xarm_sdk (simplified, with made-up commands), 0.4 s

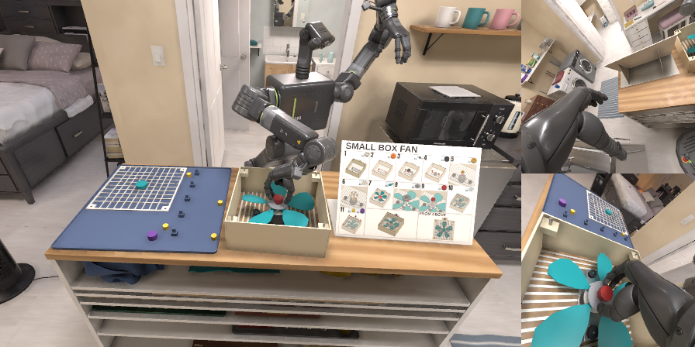R 520 -341 98, 0 0 -100, -83 -57 0, 37, tips 15 20 125, 24 73 126, 6 72 126, -10 40 64, -22 39 57. L 262 238 442, 0 0 -100, -100 0 0, 96, tips 15 12 123, 21 -106 124, 4 -106 125, -13 -107 122, -28 -104 102. Base. Camera 1130 -682 640, -76 34 -55, 39 92 3
right.set_servo_cartesian([519.5, -341.1, 97.7, 180.0, -0.1, -55.6])
right.set_gripper_position(329)
right.move_thumb(14.8, 20.5, 124.6)
right.move_index(23.6, 72.7, 125.5)
right.move_middle(6.0, 72.5, 125.6)
right.move_ring(-10.1, 40.4, 64.4)
right.move_little(-21.5, 38.7, 57.4)
left.set_servo_cartesian([261.5, 238.4, 442.0, 179.9, 0.0, -90.1])
left.set_gripper_position(850)
left.move_thumb(15.0, 12.0, 123.1)
left.move_index(21.1, -105.6, 124.2)
left.move_middle(4.0, -106.2, 125.3)
left.move_ring(-12.6, -106.9, 121.5)
left.move_little(-28.1, -104.4, 102.2)
base.move(0.0, 0.0, 0.0)

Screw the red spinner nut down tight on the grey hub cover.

right.set_servo_cartesian([518.8, -341.2, 100.2, 179.9, -0.1, -12.8])
right.set_gripper_position(331)
right.move_thumb(15.3, 20.1, 124.6)
right.move_middle(5.9, 72.4, 125.6)
right.move_ring(-10.1, 40.2, 65.1)
right.move_little(-20.5, 38.7, 59.4)
left.set_servo_cartesian([261.5, 238.3, 442.0, 179.9, 0.1, -90.1])
base.move(-0.1, -0.1, 0.0)
